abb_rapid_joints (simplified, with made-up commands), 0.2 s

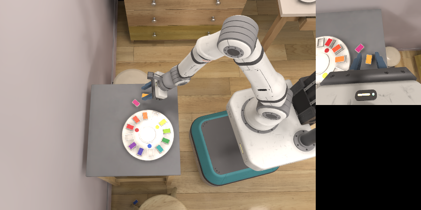R joints 32 29 135 146 26 14, 515 -221 845, 64 -11 -76, -17 -98 0, 40. Torso joints 455. Base. Camera 570 260 2072, -7 -32 -95, -97 24 0
MoveAbsJ [32.2,28.9,134.5,145.9,26.1,14.1], v10, fine, tool0;
g_MoveTo 39.9;
Set_torso [455.3];
Set_base [0.0,0.0,0.0];

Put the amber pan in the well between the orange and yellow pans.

MoveAbsJ [32.0,29.4,134.5,147.1,26.4,13.3], v30, fine, tool0;
